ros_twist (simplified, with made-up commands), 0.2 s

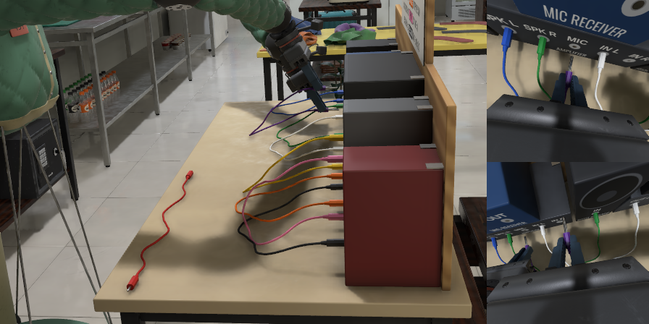R 848 165 161, 49 0 -87, 0 -100 0, 11. L 849 310 66, 50 0 -87, 1 -100 0, 11. Base. Camera 945 -1605 567, -16 93 -32, 99 15 -7

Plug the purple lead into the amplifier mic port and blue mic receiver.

right_twist: {linear: {x: 0.012, y: 0.004, z: -0.008}, angular: {x: 0.00, y: 0.00, z: 0.00}}
right_gripper: {position: 0.000}
left_twist: {linear: {x: 0.015, y: 0.002, z: -0.019}, angular: {x: 0.00, y: 0.00, z: 0.00}}
left_gripper: {position: 0.000}
cmd_vel: {linear: {x: 0.000, y: 0.000}, angular: {z: 0.00}}
